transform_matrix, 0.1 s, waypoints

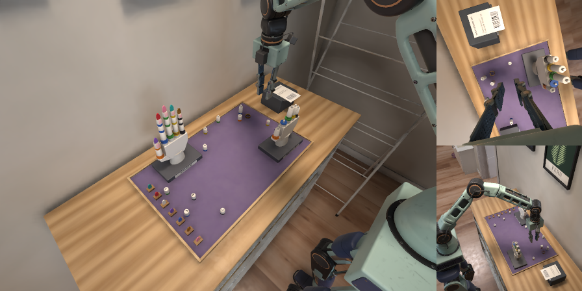R 575 -180 197, -1 -7 -100, -100 5 1, 28. Base. Camera 219 416 658, 47 -47 -75, -71 -71 0
matrix: -0.050 -0.999 -0.013 0.575 -0.996 0.051 -0.066 -0.180 0.067 0.010 -0.998 0.197; gripper: 0.028
base: 0.000 0.000 0.000

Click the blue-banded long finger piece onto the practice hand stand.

matrix: -0.053 -0.999 0.000 0.657 -0.993 0.052 -0.102 -0.195 0.102 -0.005 -0.995 0.142
